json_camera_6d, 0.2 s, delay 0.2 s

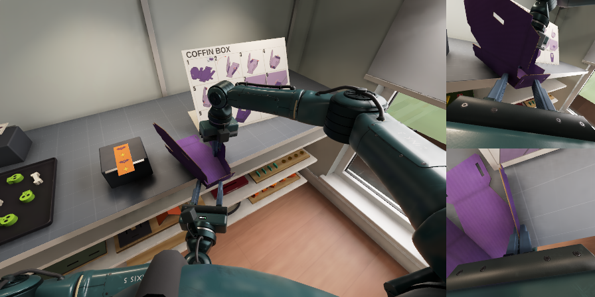R -22 13 650, -9 75 65, 91 -20 36, 1. L -38 106 543, 8 -68 72, 100 4 -7, 51. Base. Head -14 43. Camera 1307, 0 -73 -68
{"right": {"position": [-0.022, 0.013, 0.650], "rotation": [-0.395, -0.630, 0.668, 0.914, -0.196, 0.356], "gripper": 0.001}, "left": {"position": [-0.038, 0.106, 0.543], "rotation": [-0.021, -0.728, -0.686, 0.996, 0.041, -0.073], "gripper": 0.051}, "base": [0.000, 0.000, 0.000], "head": [-0.249, 0.753]}

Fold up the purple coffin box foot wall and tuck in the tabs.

{"right": {"position": [-0.022, 0.016, 0.649], "rotation": [-0.403, -0.622, 0.671, 0.910, -0.198, 0.364], "gripper": 0.000}, "left": {"position": [-0.050, 0.097, 0.550], "rotation": [-0.020, -0.730, -0.683, 0.997, 0.034, -0.066], "gripper": 0.050}, "base": [0.000, 0.000, 0.000], "head": [-0.248, 0.751]}
